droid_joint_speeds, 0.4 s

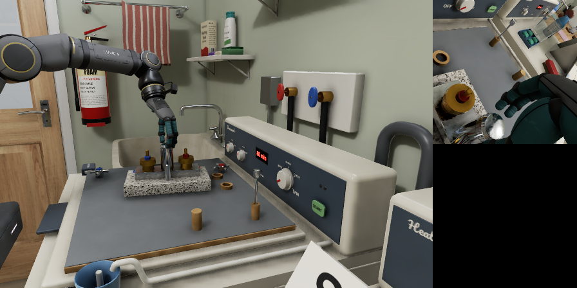R joints -33 42 -7 56 -27 91 107, 538 164 141, -2 6 -100, 21 -98 -7, 37, tips 10 14 104, 20 63 106, 4 65 105. Torso joints 579. Base. Camera 414 -615 335, 31 92 -25, 95 -32 0

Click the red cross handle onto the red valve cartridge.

[0.00, 0.01, 0.00, -0.05, 0.00, 0.04, -0.02, 0.56, 0.002, 0.000, 0.002, 0.000, 0.000, 0.000, 0.000, 0.000, 0.000, 0.000, 0.000, 0.000, 0.000]
